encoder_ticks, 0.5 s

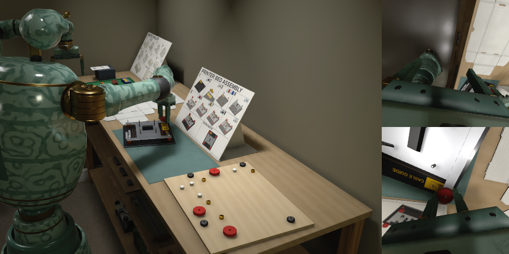R joints 96 12 -93 49 -122 100 18, 642 -122 44, 0 0 -100, 19 98 0, 35. L joints 143 55 -118 108 149 -109 135, 463 286 239, 0 0 -100, 78 -62 0, 110. Torso joints 259. Base. Camera -659 -1074 720, 78 48 -41, 53 -85 1
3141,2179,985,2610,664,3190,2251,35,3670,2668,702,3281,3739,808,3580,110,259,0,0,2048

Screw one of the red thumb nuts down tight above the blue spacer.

3105,2176,1074,2600,562,3240,2955,0,3668,2668,702,3281,3738,809,3579,110,259,0,0,2048
